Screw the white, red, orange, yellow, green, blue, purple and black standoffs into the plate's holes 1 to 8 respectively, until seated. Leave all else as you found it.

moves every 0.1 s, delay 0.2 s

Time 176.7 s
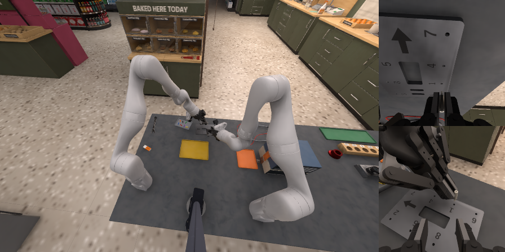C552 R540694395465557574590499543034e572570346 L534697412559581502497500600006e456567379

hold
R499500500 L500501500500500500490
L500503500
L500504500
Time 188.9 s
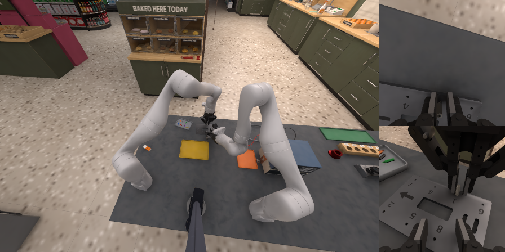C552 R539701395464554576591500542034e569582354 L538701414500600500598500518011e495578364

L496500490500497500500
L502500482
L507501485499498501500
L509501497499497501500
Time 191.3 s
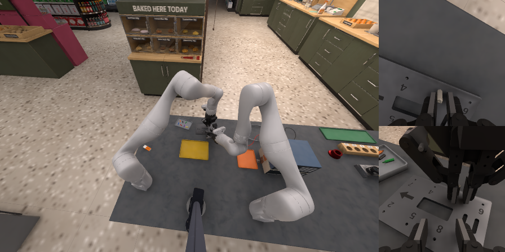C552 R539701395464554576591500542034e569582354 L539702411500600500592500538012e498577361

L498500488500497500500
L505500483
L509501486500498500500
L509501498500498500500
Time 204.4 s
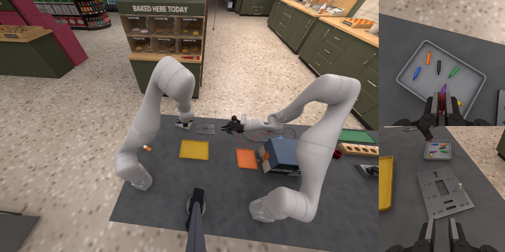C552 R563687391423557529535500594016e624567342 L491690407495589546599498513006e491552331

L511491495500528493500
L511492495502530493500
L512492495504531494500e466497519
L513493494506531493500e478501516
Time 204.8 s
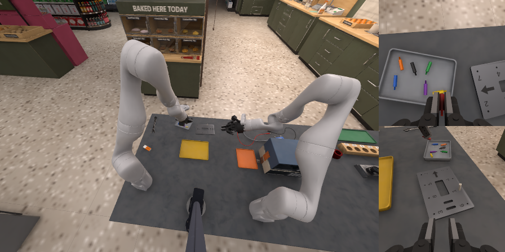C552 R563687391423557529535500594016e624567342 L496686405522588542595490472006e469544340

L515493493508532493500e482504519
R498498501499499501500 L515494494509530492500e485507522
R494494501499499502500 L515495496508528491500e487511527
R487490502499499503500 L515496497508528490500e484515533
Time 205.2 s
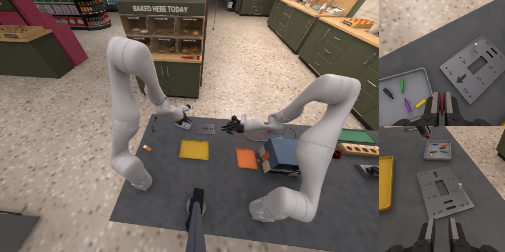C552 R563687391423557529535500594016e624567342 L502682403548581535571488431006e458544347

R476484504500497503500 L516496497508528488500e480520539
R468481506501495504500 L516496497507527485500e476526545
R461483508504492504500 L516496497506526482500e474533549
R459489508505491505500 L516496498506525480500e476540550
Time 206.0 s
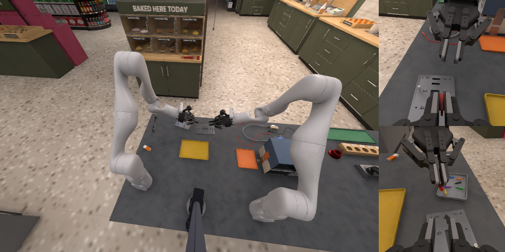C552 R538677396412545516518499598016e616570346 L516677399590544496498497400006e441564378

R494501502
L501502501500500499500
R500500500
L501501500500500500500
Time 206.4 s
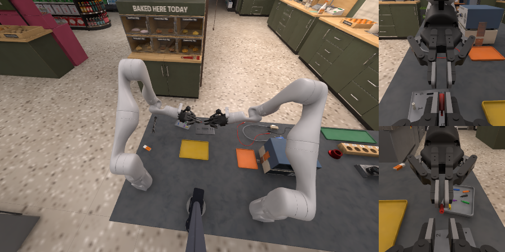C552 R531677397408539511512500599016e614577352 L519676399594532488487500401006e437575388

L500501500
hold
hold
R497501501 L500500500500500500490
R493501502
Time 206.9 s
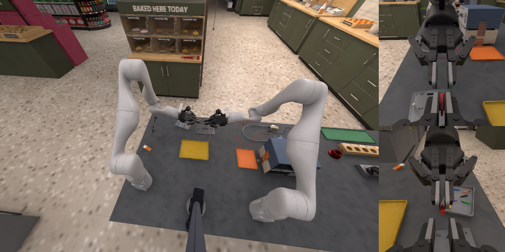C552 R531677397408538512513500599016e615577352 L519676399594532488487500401006e438575388

R490502502
R491502502
R493503501
R495502501
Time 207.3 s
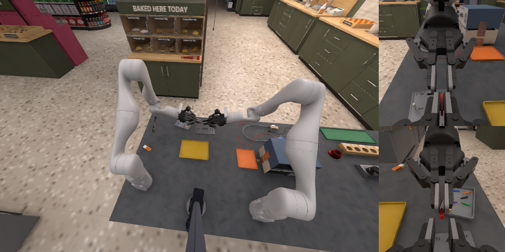C552 R529678398408538512512500599016e613578353 L519676399594532488487500401005e438575388

hold
hold
R500499500500501501484
hold
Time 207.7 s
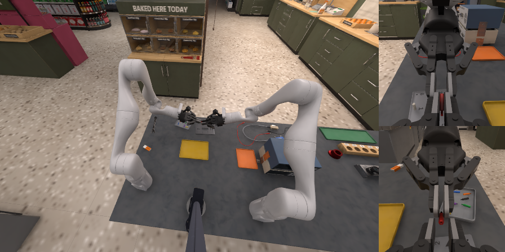C552 R526679398408538512512500599016e612579354 L519676399594532488487500401005e438575388

R500500500500500500500
R500500500
hold
hold
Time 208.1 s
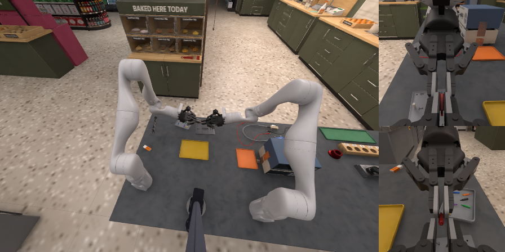C552 R526679398408538512513500599006e612579354 L519676399594532488487500401005e438575388

hold
hold
L500500500500500500510
L500500500500500500508
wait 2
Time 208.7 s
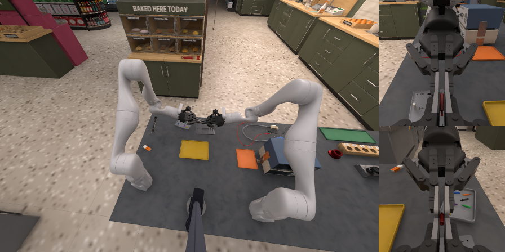C552 R526679398408538512513500599005e612579354 L519676399594532488487500401015e438575388

R500500500500500500504 L498501500
R501499500 L495502501
R502499499501499499500 L492504503500501500500
R503499499505498499500 L490504506500503500500
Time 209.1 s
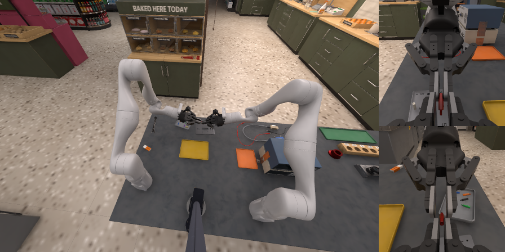C552 R526679398408538512513500599005e612579354 L518677399594532488487500401014e437575388

R502499499510497498500 L491505511501506501500
R500500500514496496500 L494505518502509503500
R498500500518494495500 L499509521503512507500
R497501499520493494500 L503517523505513512500
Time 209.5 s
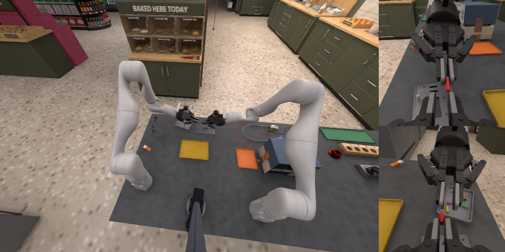C552 R527678398409539513509489599005e613578353 L514679403593533482481501402014e436578390

R498501499520494493500 L508524519505513514500
R498501499520494492500 L511529512503513512500
R498501500520494491500 L511527505501512508500
R497502499519494490500 L508518502500509503500
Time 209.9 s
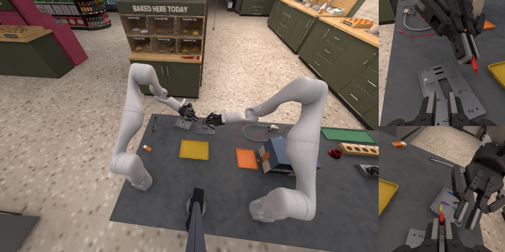C552 R526679398411543517497459591005e613575351 L516687412581550468462502408014e445582392

R497501500519494488500 L504509501500505500500
R498502500518495487500
R498501500517495487500
R498502499516495486500
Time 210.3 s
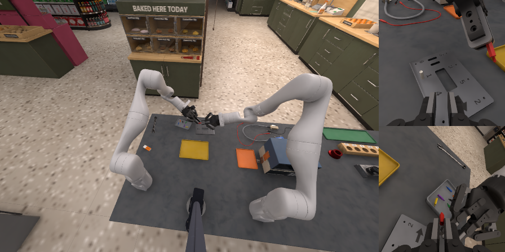C552 R525679398417551523481435574005e610570348 L518694413574553458451500413014e453591395

R498501500516496485500 L500500500
R498502499515496484500
R498502500514496483500e469481483
R498502500513496483500e465482482
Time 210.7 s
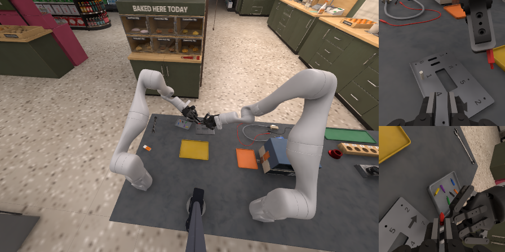C552 R524680398427561531461425554005e604563343 L519694413574553459451500413014e453592395

R498502500512496482500
R498503500512496482500
R497502500511495481500
R498503500510494478500
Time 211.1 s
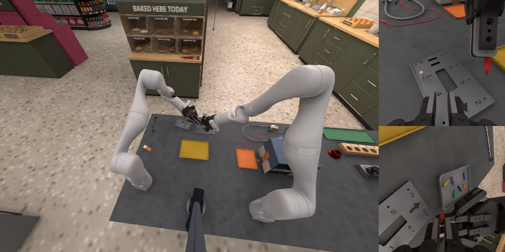C552 R523681398441571540438429535005e590556335 L519694413574553459451500413014e453592395

R497503500510493477500
R496504499508493477500
R496502500506493478500
R497502501504493481500
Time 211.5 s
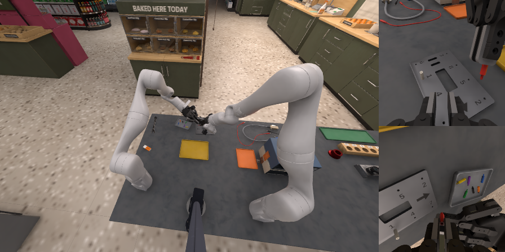C552 R522683397461580546416449517005e573551326 L519694413574553459451500413014e453592395

R497503500502493484500
R497504500500493486500
R497503501499492487500
R498503500498491488500e517512522
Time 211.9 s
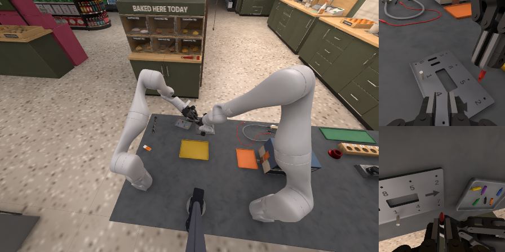C552 R521684397479586547404473505005e568552324 L519694413574553459451500413014e453592395

R497504500496491488500
R497504500495491489500
R496504499493490490500e510518522
R497504499492490491500e513521525
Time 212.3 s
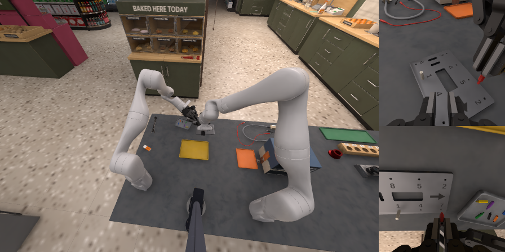C552 R520686397489590541401492492005e575556333 L519694413574553459451500413014e453591395

R497504499492489492500e511522524
R497505499491489493500e509524524
R497505500490489494500
R497505500489488495500
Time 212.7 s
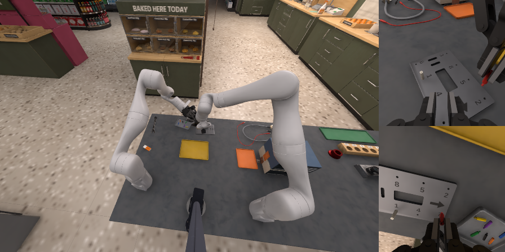C552 R518687396496596529403503475005e579565343 L519694413574553459451500413014e453591395

R496505499488488496500
R496505498488488497500
R496506498488488498500
R497510499491491499500
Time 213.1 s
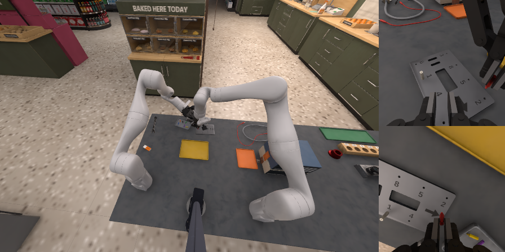C552 R517689396499599512410504457005e581575352 L519694413574553459451500413014e453591395

R498513499494494499500
R498512499497497500500
R499509501
R500505501
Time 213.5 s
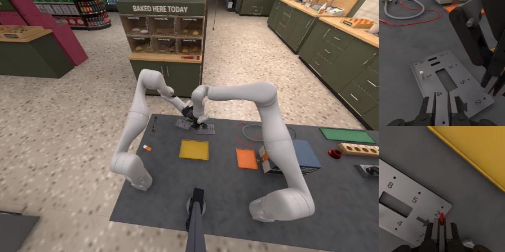C552 R516693395500600499416500446005e580585358 L519694413574553459451500413014e453591395

hold
hold
R501503499500500500490
R501506499
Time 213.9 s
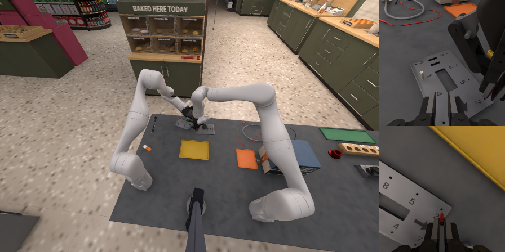C552 R516695395500600499416499446005e580587359 L519694413574553459451500413014e453591395

R501506499
R500503500
R500503500
R500504500
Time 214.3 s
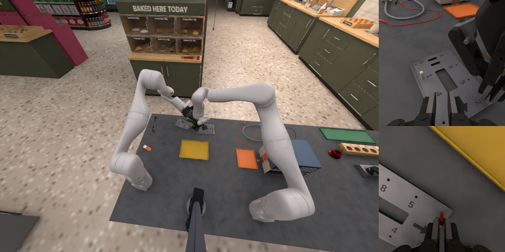C552 R516697395500600499416499446005e580588359 L519694413574553459451500413014e453591395

hold
R500502500
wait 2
L501503499
R500502500500502500500 L501507499
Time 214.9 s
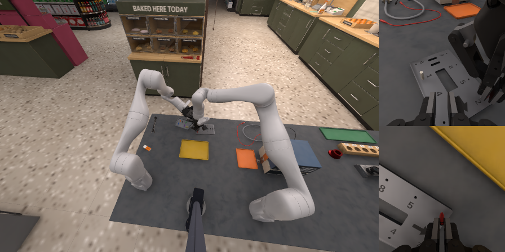C552 R516698395500600499416499446005e579588359 L519694413574553459451500413014e453591395

R501502500500510500500 L501512498
R501502501500518500500 L501514499
R501502501500522500500 L501514499
R501502500500523500500 L500512499
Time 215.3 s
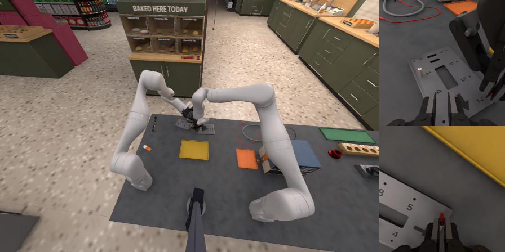C552 R516698395500600499411499455005e579588359 L519697412574553459451500413014e453593396

R501502500501523500500 L499510499
R501502500501522500500 L498508499
R502502500500522500500 L498509498
R502502500500523500500 L498511498500499501500
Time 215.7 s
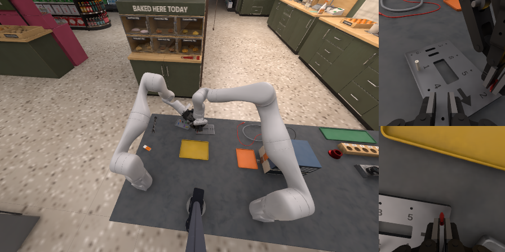C552 R517698395499600500401499488005e578585358 L519702412574552459451500413014e453597398

R502502500500523499500 L498513498
R502502500500523499500
R502502500500523500500 L497514497
R502502500500523500500
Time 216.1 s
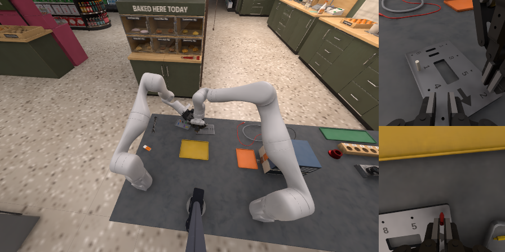C552 R517698395500600499403500522005e576583356 L519702412575552459452501412014e453597398

R502502499500522500500
R502502499500522500500
R501502499500523499500
R501502499500523499500
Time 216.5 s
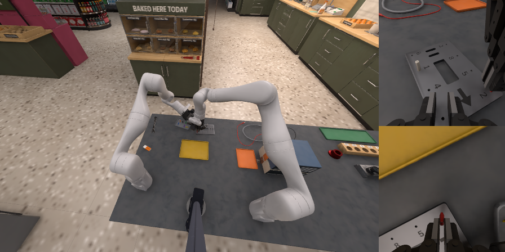C552 R518698395498600500416499554005e575581354 L519702412575551459452501412014e452598398

R501502499500523500500
R501502499500521500510
R501502499500513499505
hold
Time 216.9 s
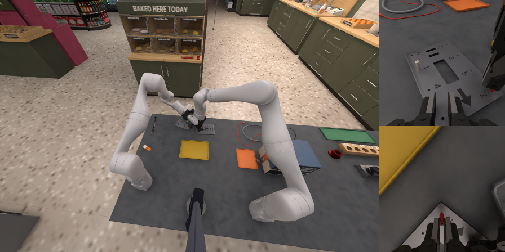C552 R518698395499600500440499580005e572579352 L519702412575551459452501412014e452598398

hold
hold
hold
hold
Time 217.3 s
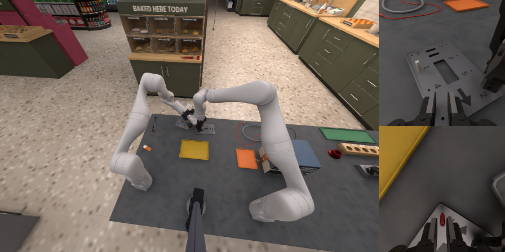C552 R518698394500600500446500584011e571578352 L519702412575551459452501412014e452598398

hold
R498504499500499500500
R497507499500498500500
R499509499500497500500
R502507503501497500500
R502505505500497500500
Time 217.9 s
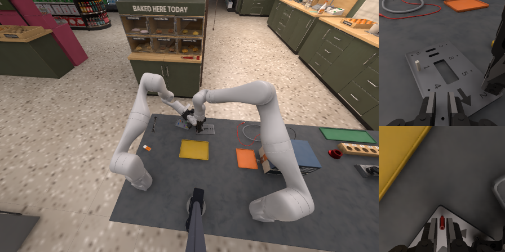C552 R518700394500600500444500583011e570579352 L519702412575551459452501412014e452598398

R499502505500497500500
R491499498500497500500
R485499491500497500500
R488499488500497500500
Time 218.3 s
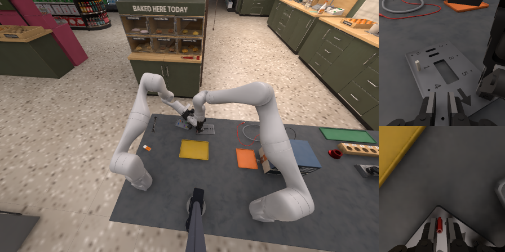C552 R518702395500600500440500580011e570581353 L519702412575551459452501412014e452598398

R500499490500497500500
R513500501500498500500
R517501511500498500500
R511501513500497500500
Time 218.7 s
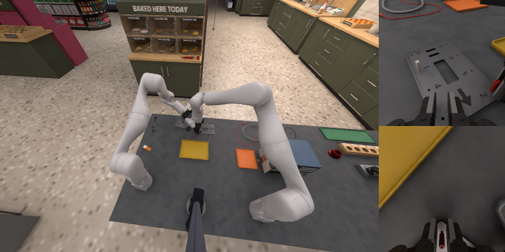C552 R515702391500600500437500577011e568580352 L519702412575551459452501412014e452598398

R499502509500497500500
R487501498500497500500
R484500489500497500500
R489499487500497500500
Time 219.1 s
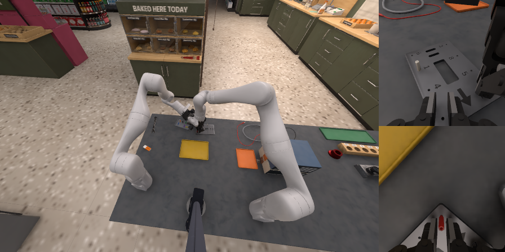C552 R518702396500600500434500575011e571581354 L519702412575551459452501412014e452598398

R501499491500497500500
R512500502500497500500
R516501512500498501500
R509501513499498500500
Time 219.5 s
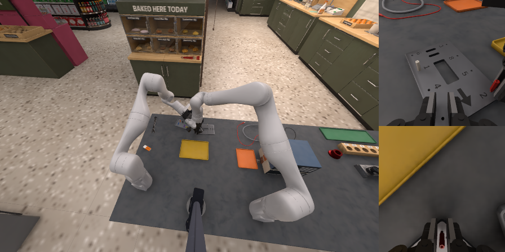C552 R515702391501600500430500571011e569580352 L519702412575551459452501412014e452598398

R498501509499497500500
R486500496500497500500
R485500487500497500500
R490499485500497500500
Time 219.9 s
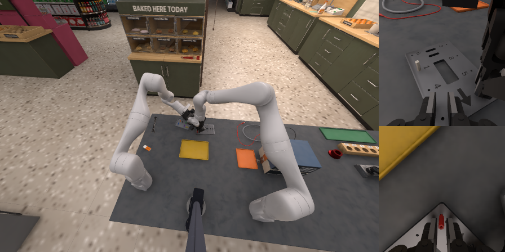C552 R518702396500600500427500569011e572582354 L519702412575551459452501412014e452598398

R502499491501497500500
R512500503500497500500
R515501514500497500500 L498514498
R510501516500498500500
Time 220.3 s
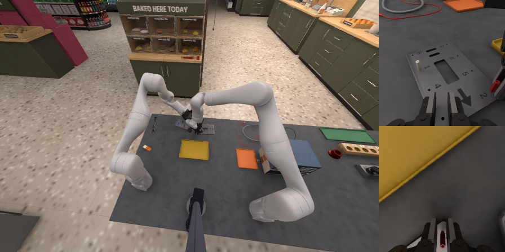C552 R515702391500600500424500565011e570580352 L519702412575551459452501412014e452598398

R497501508499498500500
R488500496499497500500
R486500486500497500500
R492500485501497500500
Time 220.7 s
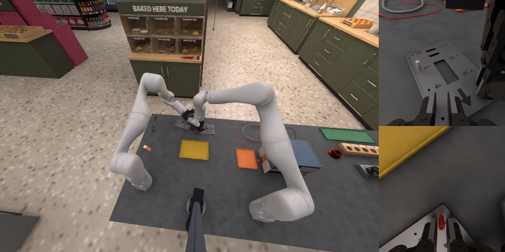C552 R518702396500600500422500562011e572582355 L519702412575551459452501412014e453598398

R503500491501497500500
R512500505500497500500
R513500515499497500500
R508501515499498500500
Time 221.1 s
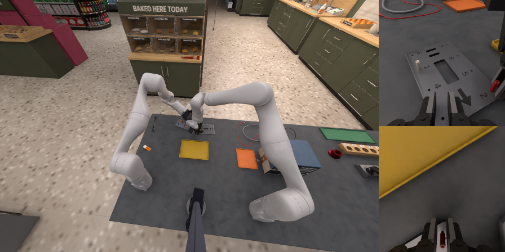C552 R516702391500600501419500558011e571580353 L519702412575551459452501412014e452598398

R497501508500498500500
R488501495500497500500
R487501486500497500500
R494500485500497500500
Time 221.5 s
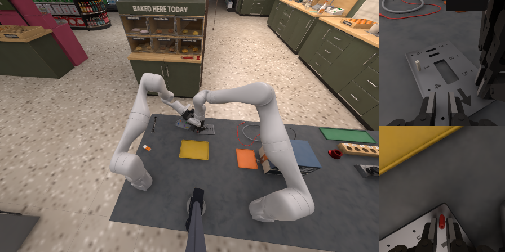C552 R518702396500600500416500555011e573583355 L519702412575551459452501412014e452598398

R503499491501497500500
R511500505500497500500
R513500517500497500500
R506501516500498500500
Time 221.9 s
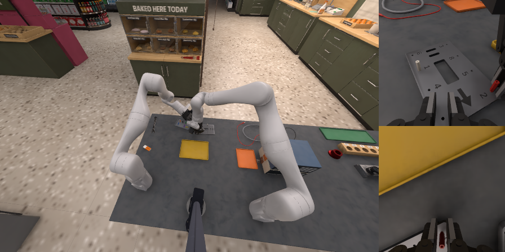C552 R516702391500600500414500551011e571581353 L519702412575551459452501412014e452598398

R495501507500498500500
R488501494500497500500e495504501
R488499484500497500500
R494499484500497501500
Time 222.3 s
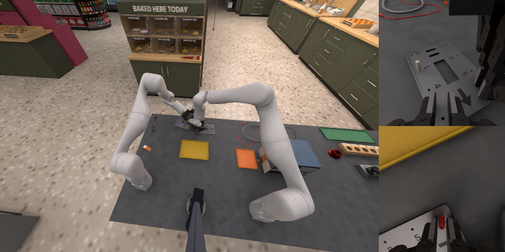C552 R518702396500600500412500547011e573583355 L519702412575551459452501412014e453598398

R504499492500497500500
R512500507500497500500
R511501516500497500500
R504501515500497500500
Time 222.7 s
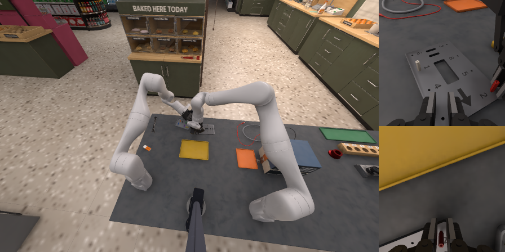C552 R516702391500600500410500543011e573582354 L519702412575551459452501412014e452598398

R494501507499497500500
R489500494500497500500
R490500483500497500500
R496500484500497500500
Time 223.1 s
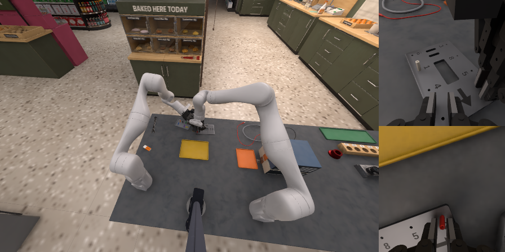C552 R517702396500600500408500539011e574585357 L519702412575551459452501412014e453598398

R504500492500497500500
R508500507500497500500
R507500517500498500500
R504501513500499500500
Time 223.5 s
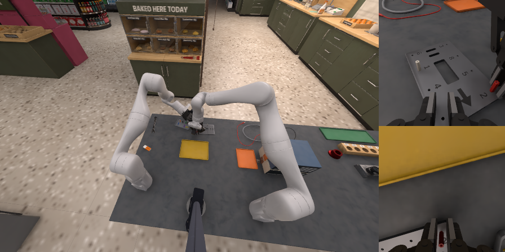C552 R517702391500600500406500534011e575583355 L519702412575551459452501412014e452598398

hold
hold
hold
R497500502500499500500
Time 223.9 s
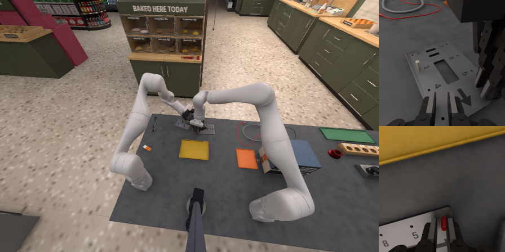C552 R518702396500600500405500532011e575585357 L519702412575551459452501412014e453598398

R493500502500498500500
R491500491500497500500
R492500482500497500500
R497500483500497500500
